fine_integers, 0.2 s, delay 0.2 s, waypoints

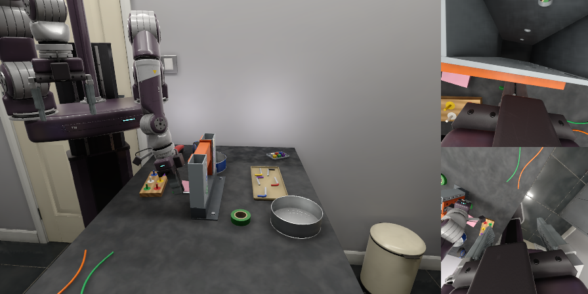R 332 -112 369, 0 0 -100, 0 -100 0, 94. L 361 142 88, 18 20 -96, 76 -65 0, 7. Base. Camera 1036 -152 501, -78 53 -35, 56 83 -1
33200,-11187,36893,31415,1,-29,9400,36058,14184,8762,-27353,-12544,-3740,653,0,0,0

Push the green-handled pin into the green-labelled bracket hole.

33216,-11208,36885,31414,0,-17,9400,36861,15044,8813,-27399,-12451,-3823,4053,-25,18,2
